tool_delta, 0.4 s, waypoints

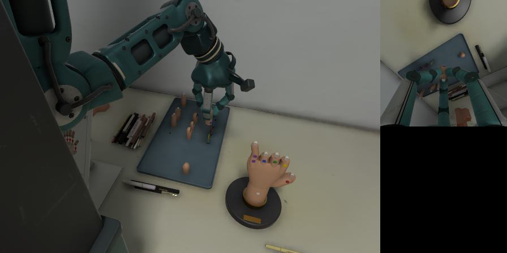R 61 372 468, 2 100 1, -97 2 -24, 10, tips 0 -13 151, 11 6 152, -12 7 152. Base. Camera 553, 2 67 74, 100 -3 0

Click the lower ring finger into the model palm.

R594450450503501557504t500521487i472483479m527484479 B500500500
